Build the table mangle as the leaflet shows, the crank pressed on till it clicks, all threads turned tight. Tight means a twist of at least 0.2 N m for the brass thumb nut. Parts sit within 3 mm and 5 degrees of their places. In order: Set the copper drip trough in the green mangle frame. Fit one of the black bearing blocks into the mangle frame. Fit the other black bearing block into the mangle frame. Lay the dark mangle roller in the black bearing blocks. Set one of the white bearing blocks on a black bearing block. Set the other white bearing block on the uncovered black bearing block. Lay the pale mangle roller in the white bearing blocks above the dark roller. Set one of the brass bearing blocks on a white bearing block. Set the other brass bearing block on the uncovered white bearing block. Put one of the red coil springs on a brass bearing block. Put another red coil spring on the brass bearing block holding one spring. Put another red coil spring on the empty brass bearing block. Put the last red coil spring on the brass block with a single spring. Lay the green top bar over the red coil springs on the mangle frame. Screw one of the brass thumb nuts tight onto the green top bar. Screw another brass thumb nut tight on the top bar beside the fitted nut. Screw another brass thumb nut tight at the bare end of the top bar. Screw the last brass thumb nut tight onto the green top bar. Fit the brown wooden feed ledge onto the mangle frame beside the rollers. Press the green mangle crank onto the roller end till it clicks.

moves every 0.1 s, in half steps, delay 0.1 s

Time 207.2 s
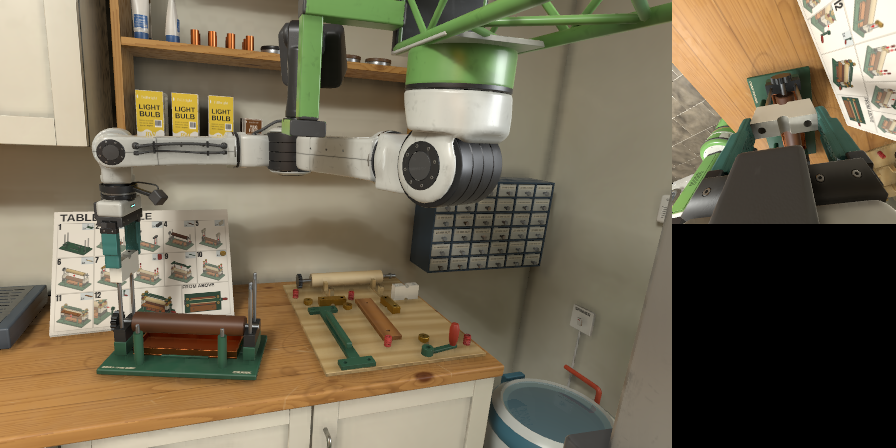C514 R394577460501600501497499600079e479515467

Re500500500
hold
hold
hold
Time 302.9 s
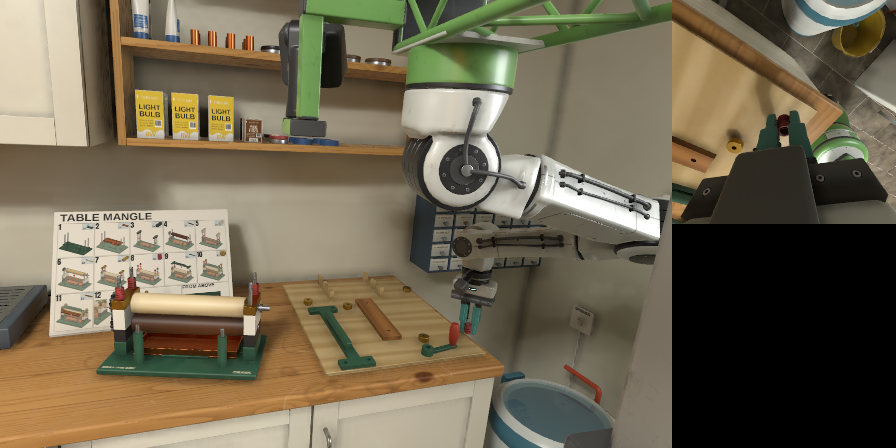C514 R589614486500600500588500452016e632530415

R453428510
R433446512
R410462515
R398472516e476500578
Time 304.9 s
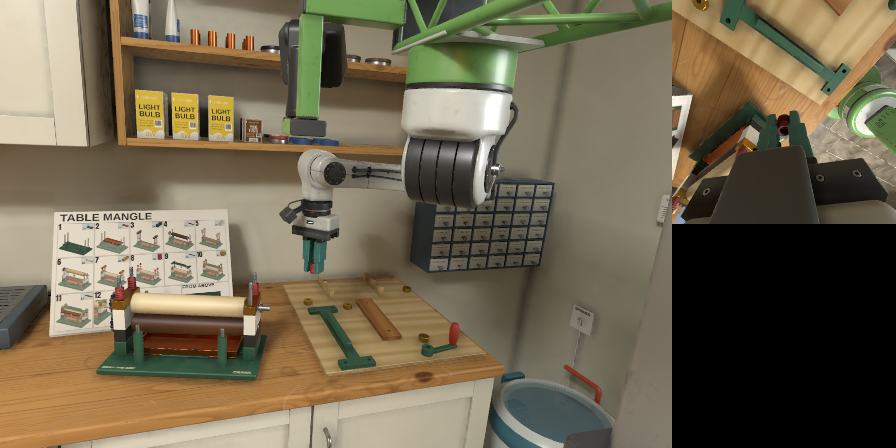C514 R488581472501600500588499452016e570526486

R412478439
R417478440
R434482449e412488512
R450488461
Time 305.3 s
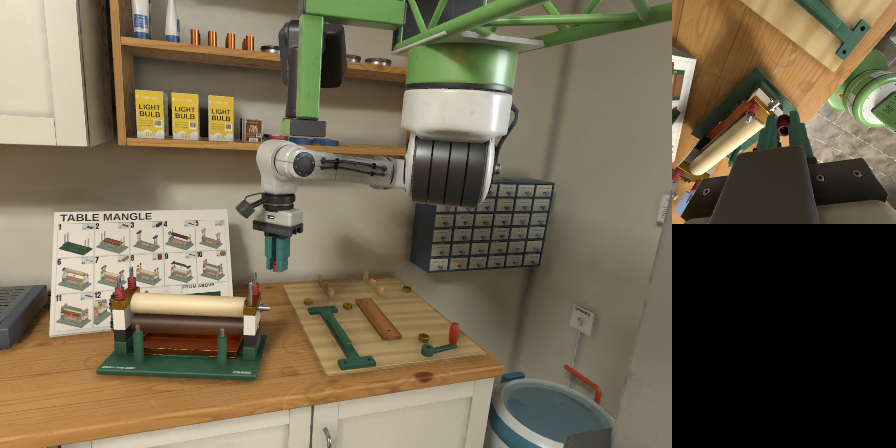C514 R470576460501600500588500452016e548525490

R472492475
R486496490
R495498497
hold
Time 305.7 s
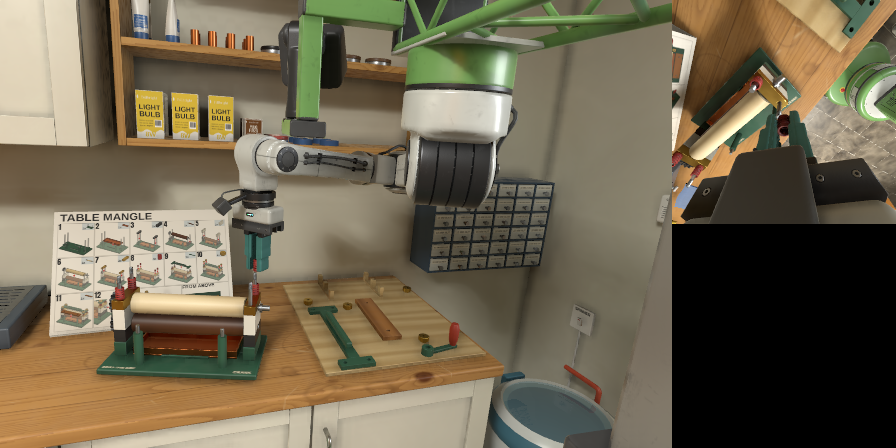C514 R465575455500600500588500452016e543524490

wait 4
R502500499
hold
hold
hold
R491508497500498500500
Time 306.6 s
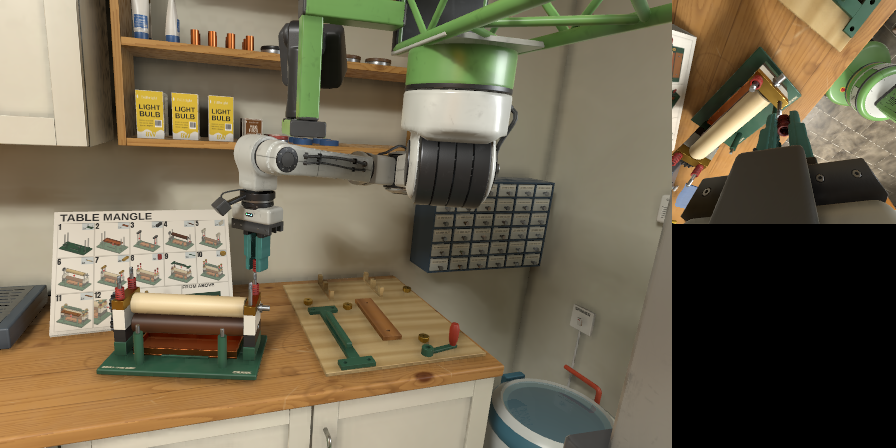C514 R465575455500600500588500452016e543525490

R482520495
R484524495
R493522498
R498522499
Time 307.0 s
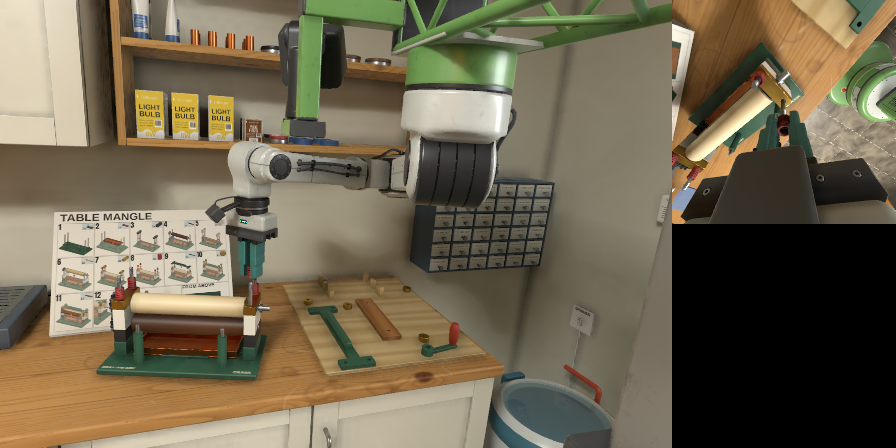C514 R462579455500600500588500453016e540527490

R498526501
R500528500
R500528500
R502518499
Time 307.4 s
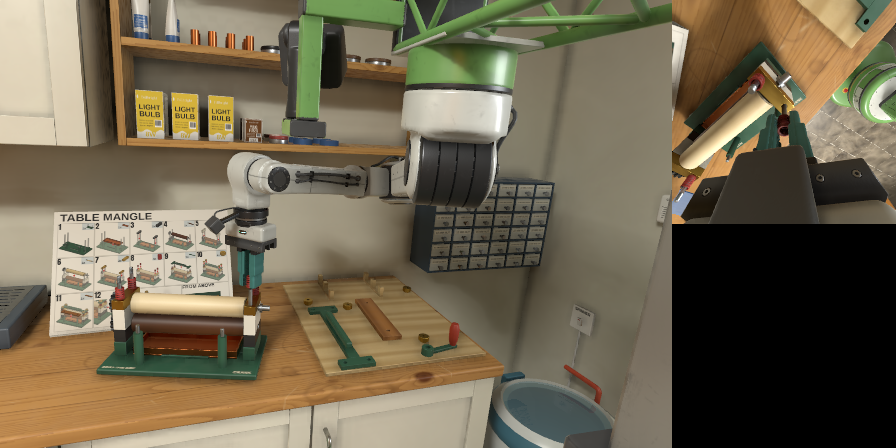C514 R462585455500600500588500453016e540531489

hold
hold
R499498498
hold
R500504500
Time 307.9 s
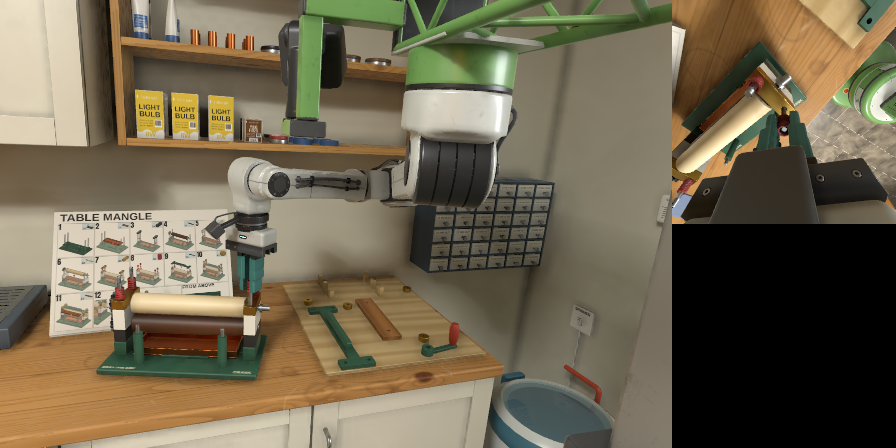C514 R462586454500600500588500453016e540532489

R500512500
R500520500e499504498
R500528500
R500528500
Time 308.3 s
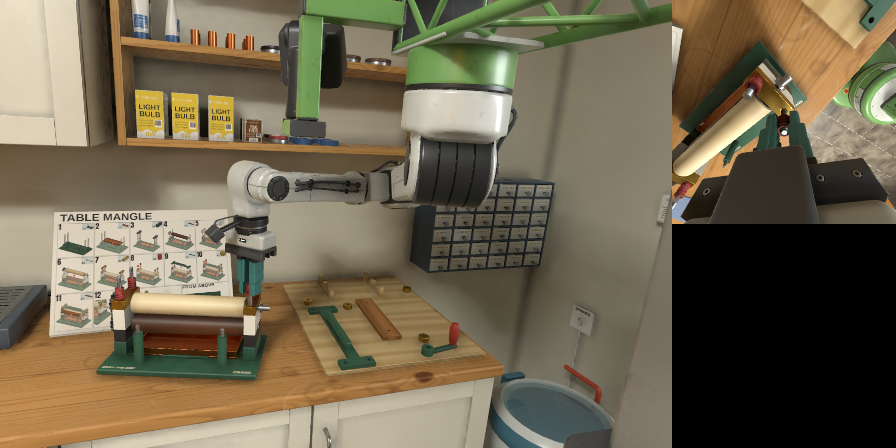C514 R462589455500600500588500453016e540533489

R500524500
R500514500502500499512
hold
hold
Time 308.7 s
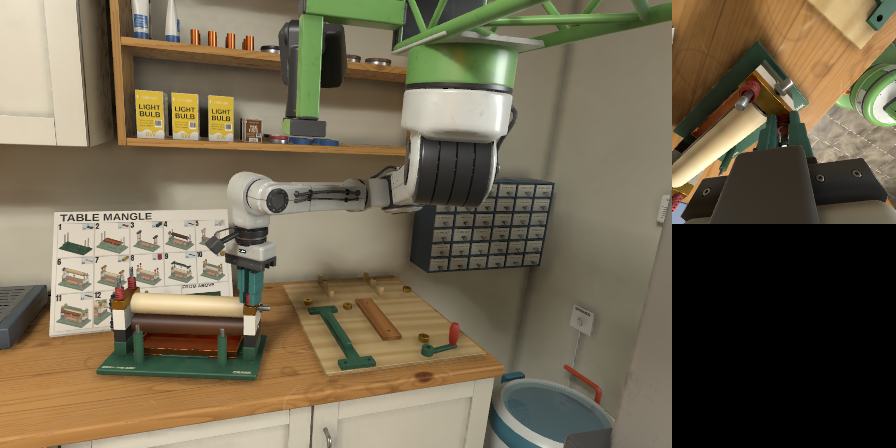C514 R462593455501600500588500453016e540535488

hold
hold
hold
R502500499
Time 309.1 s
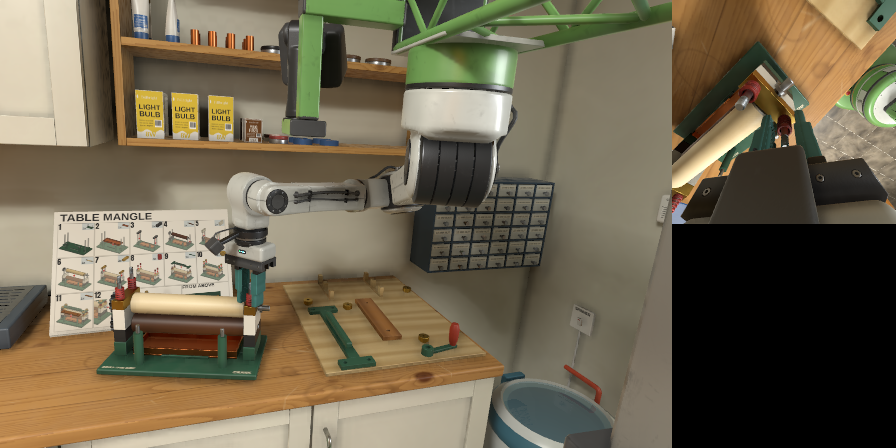C514 R462594455501600501588500453028e540535488

hold
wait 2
R500488500
R500474500
R500452500
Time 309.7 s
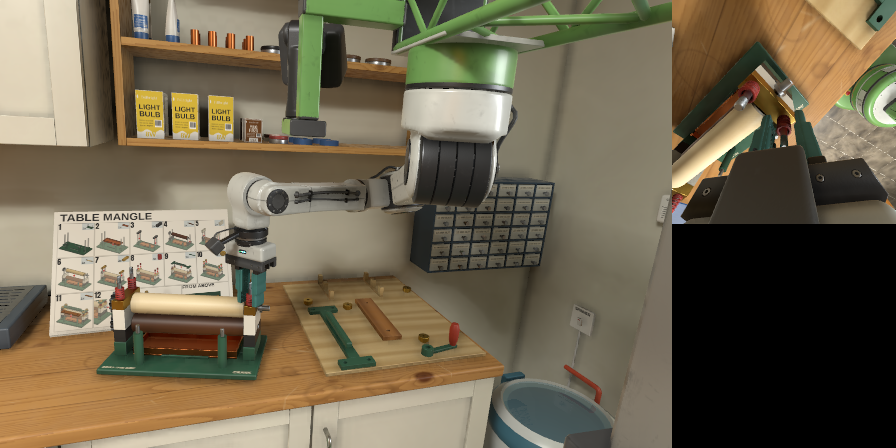C514 R462592455501600501588500453028e540534488

R502436501500498500504e499462509
R512434507500494500500e514456510
R526446515500488500500e530462508
R544476526498480501500e557482501
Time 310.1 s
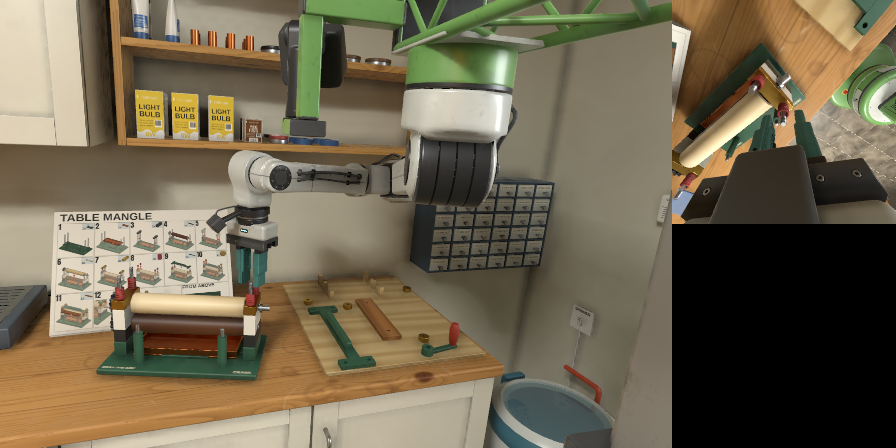C514 R464580456500600501590500456028e543526490

R559508536498472501500e575500494
R572534545500466500500e592512487
R577546548500462500500
R580552549499462498500
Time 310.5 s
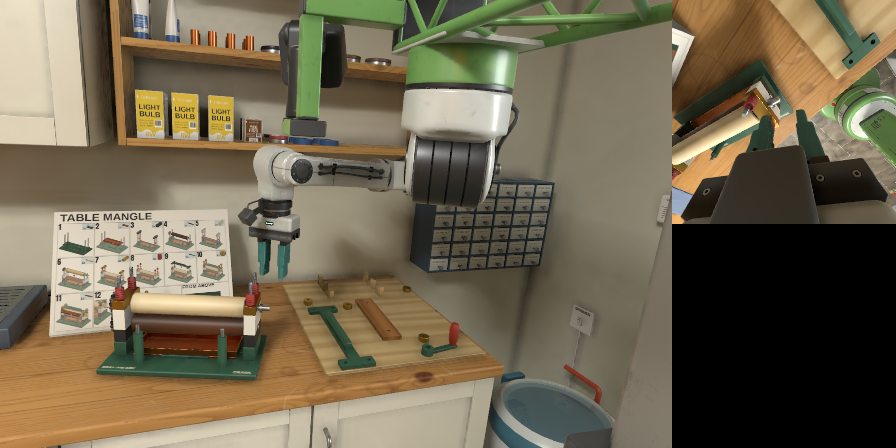C514 R477583464500600500597500476032e562528487

R580552549499462498500
R580552549500462500500e590504466
R580552549502462499500e583502464
R579552547502462499500e577496464
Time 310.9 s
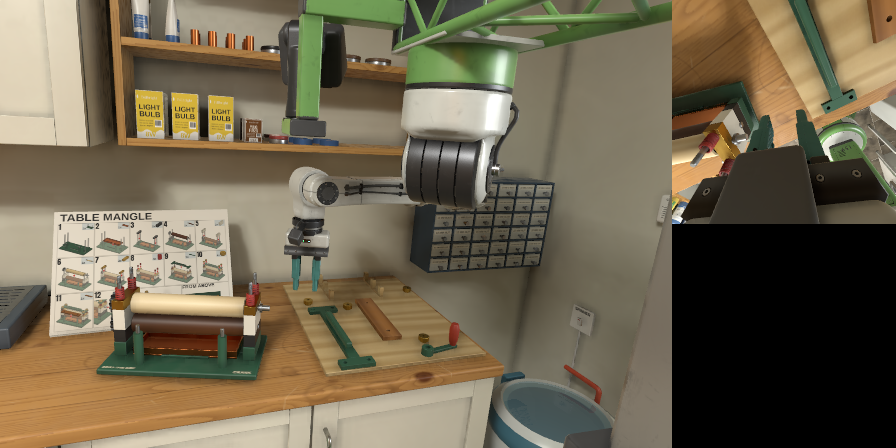C514 R494594474500600500600500504032e581530480

R575550546500464500500
R565542541500470500500
R551532530500476500500
R528518517500486500500
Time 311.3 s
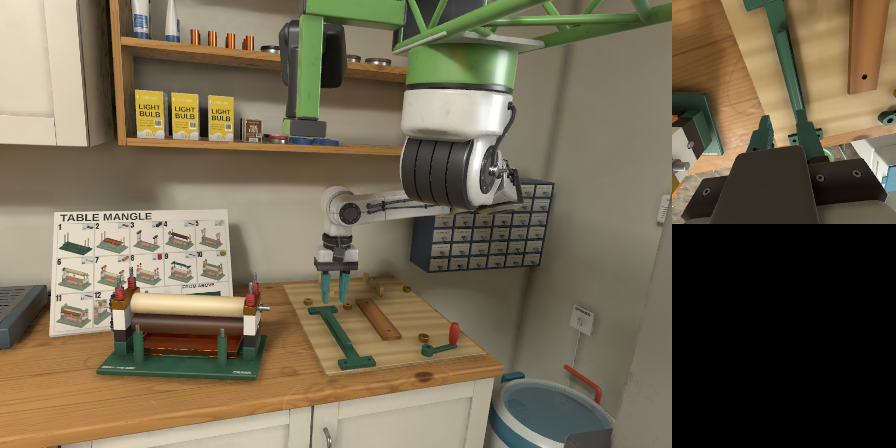C514 R508604483500600500596500528032e593530474

hold
R500500500
hold
hold
R499504498
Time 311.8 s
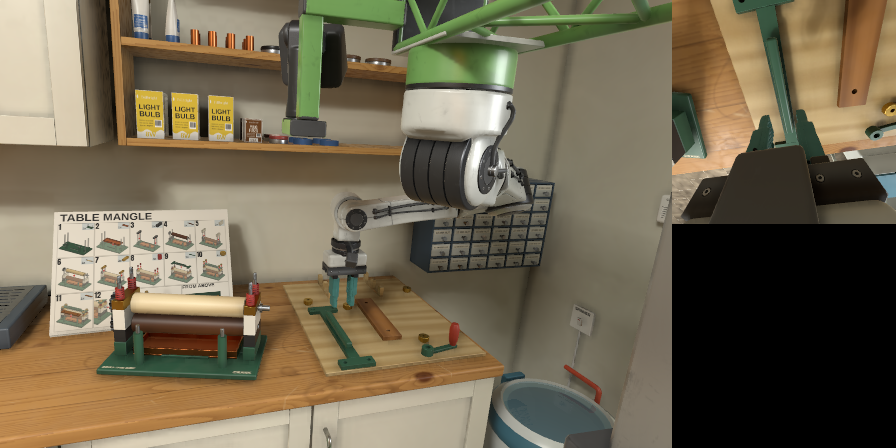C514 R511605485500600500595500531032e594529473

R499512498
R500526500
R500538500
R500548500
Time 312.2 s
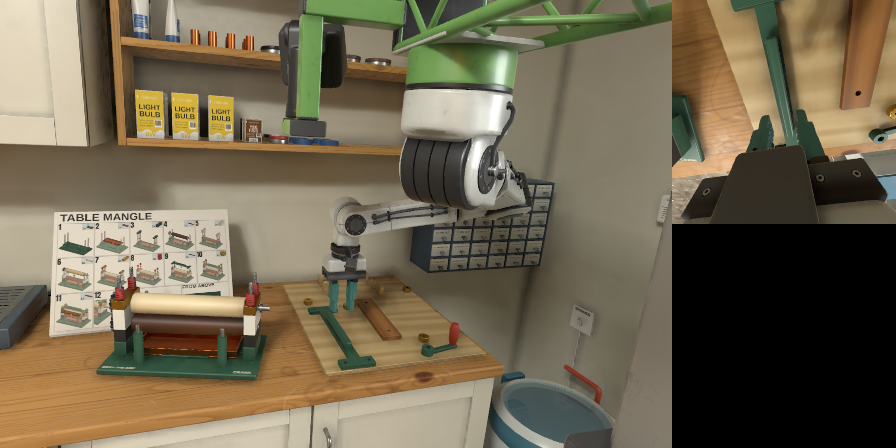C514 R511611485500600500595500531032e594533472

R498554499e491530497
R498550501e491522499
R500542500
R502530499
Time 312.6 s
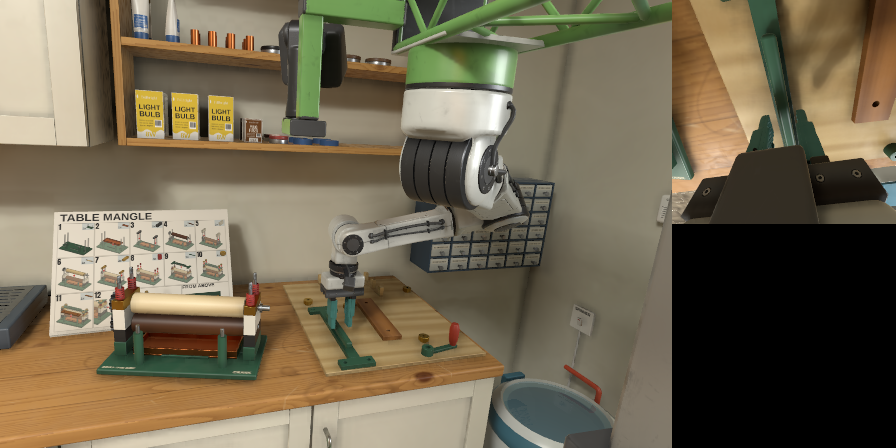C514 R510621485500600500595500531032e592539472

R502520499
R500510500
hold
hold
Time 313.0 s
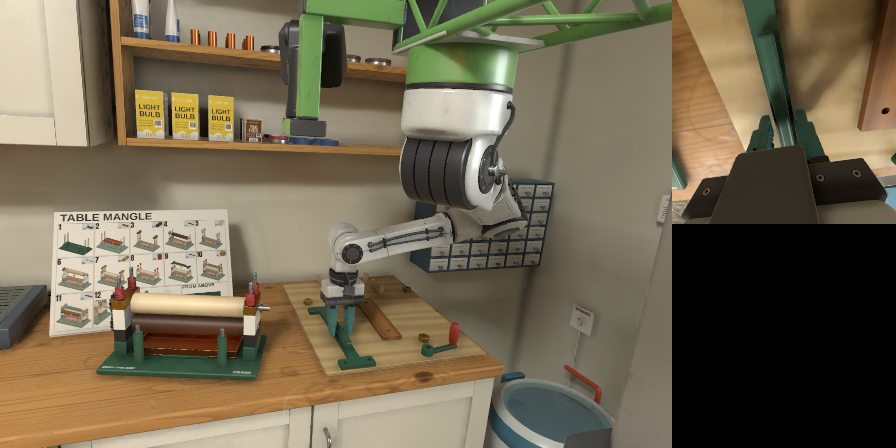C514 R511624485500600500595500531032e592540471

R500500500502500499476
hold
R500498500500500500500
R500498500
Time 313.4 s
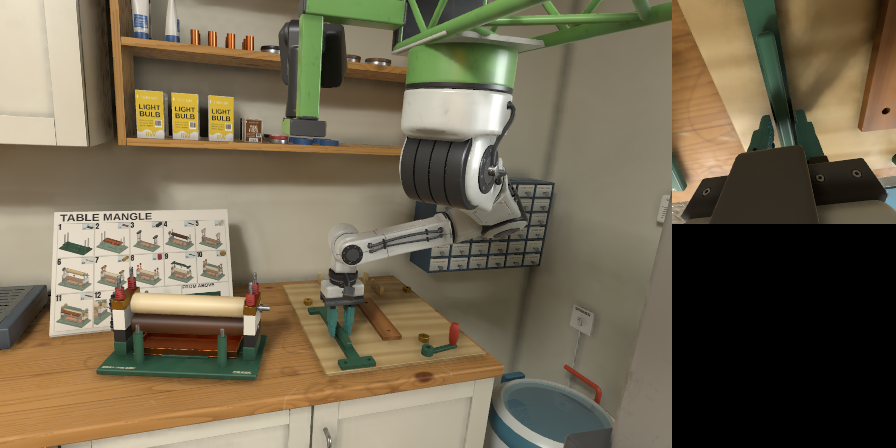C514 R510624485500600500595500531021e591541471

hold
hold
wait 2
R500490500
R499476498
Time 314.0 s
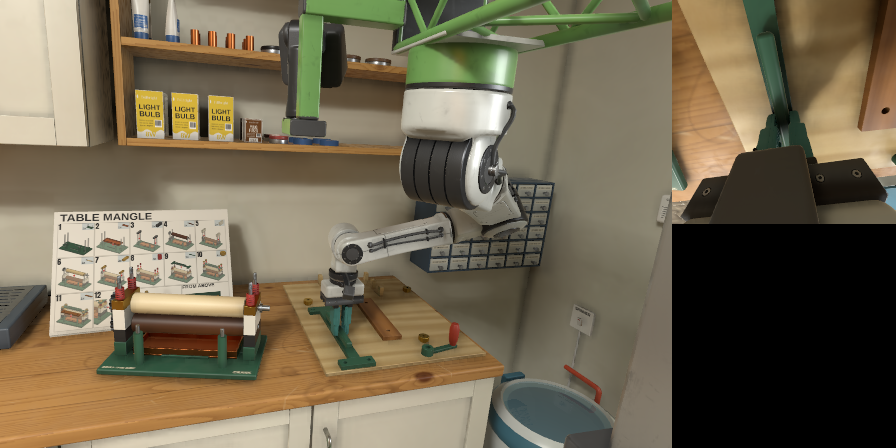C514 R511624485500600500595500531016e592540471

R493448498500498500500
R484426496502494499500
R469408493502486499500e483448528
R452404487501478502500e467444535
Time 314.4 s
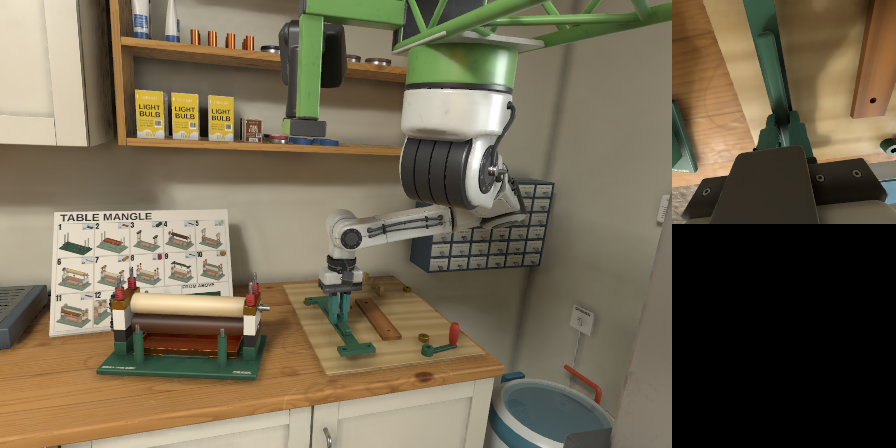C514 R507611484501600500593499536016e590533475

R436408482501470502500e452448540
R427416479502466501500e438452542
R424418477502466501500e429452541
R422418478502466501500e426448537
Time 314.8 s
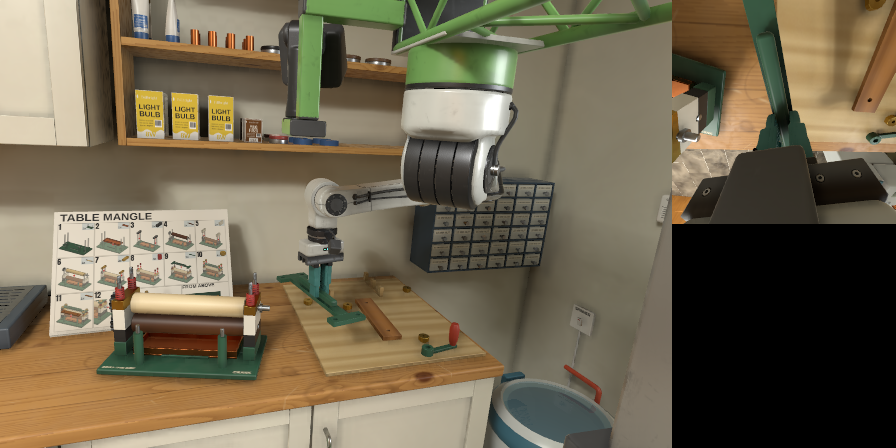C514 R493594479501600500582500557016e578523483

R422420478501464502500e424454532
R422424478501464502500e420454526
R422436478501466502500e417462521
R420450476502466501500e414468518
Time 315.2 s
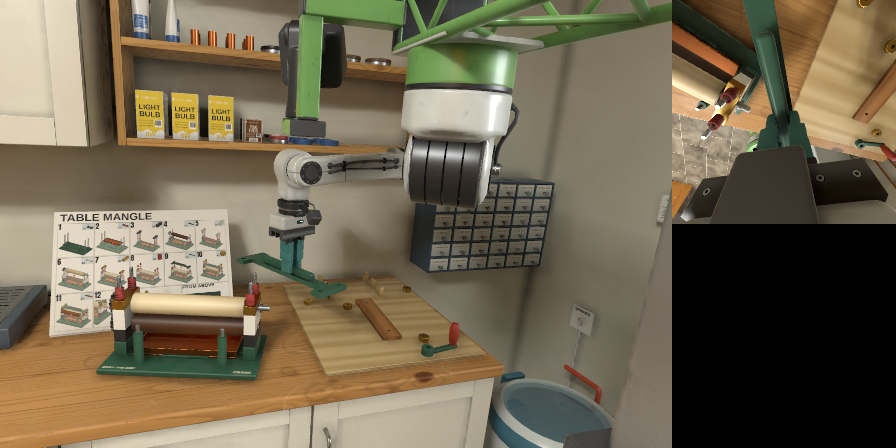C514 R476579475501600500564500577016e561514489

R419468475501464502500e416482513
R419480475501462502500e412492508
R420486476501464502500e413496504
R419492475501464502500e414498499
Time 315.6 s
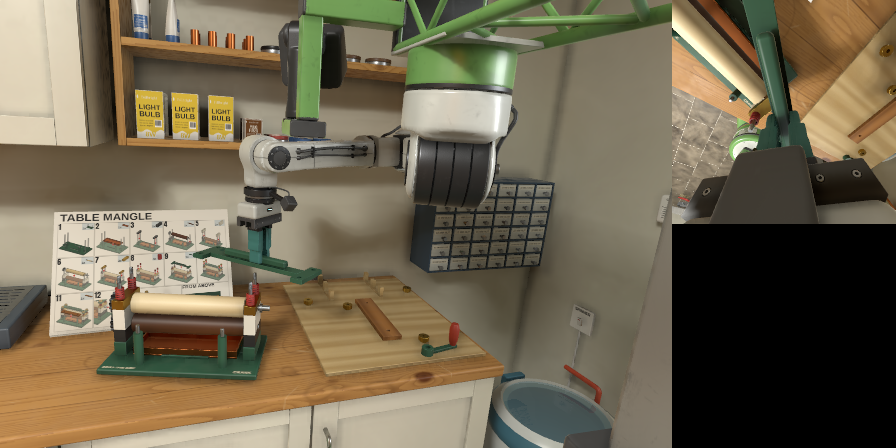C514 R459576469501600500541500591016e542512491

R419494475501464502500e413498495
R419494475501464502500e414496491
R422494476501464502500e419498487
R425492479501466502500e426500485
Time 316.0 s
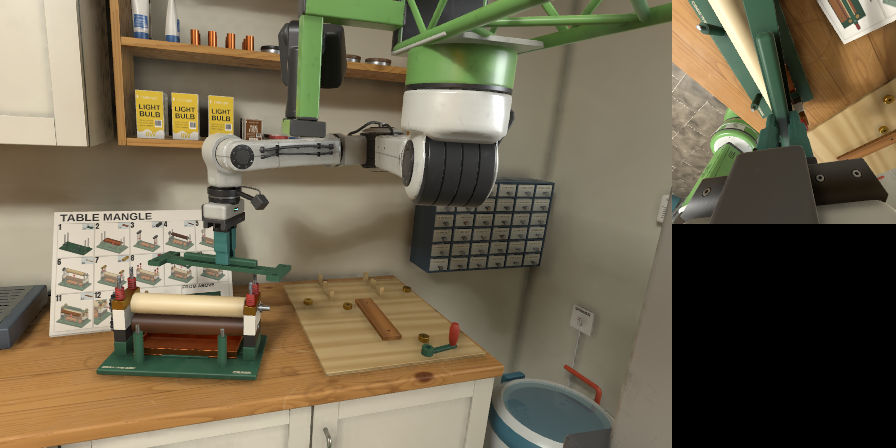C514 R442576464501600500514500599016e523512489

R438494481501472502500e438500488
R454494485501480502500e455500491
R474494491501490502500e472498492
R489492497501496502500e486498496
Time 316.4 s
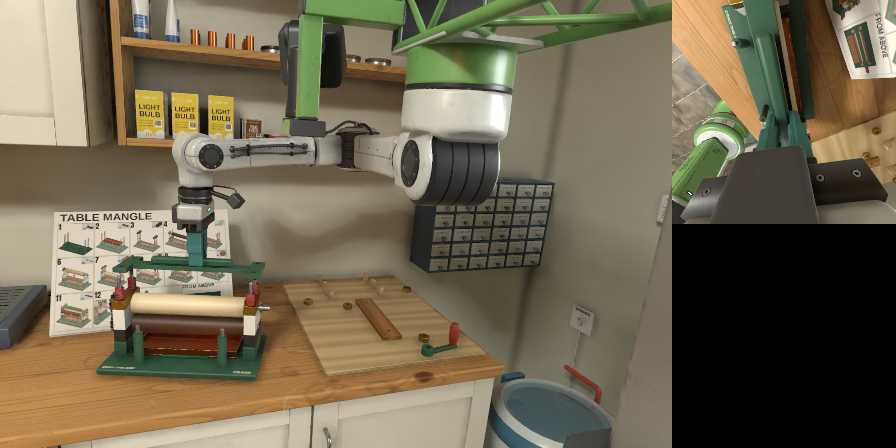C514 R431576461501600500498500600016e513512487

Re500498500
R500492500
hold
hold
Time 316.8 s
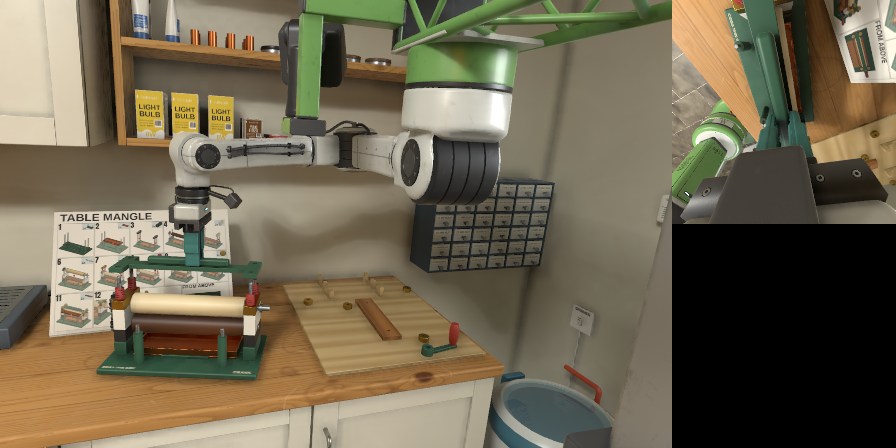C514 R431576461500600500498500600016e513512487

hold
R500498500
R500506500501498502500
R501512498
R501514498
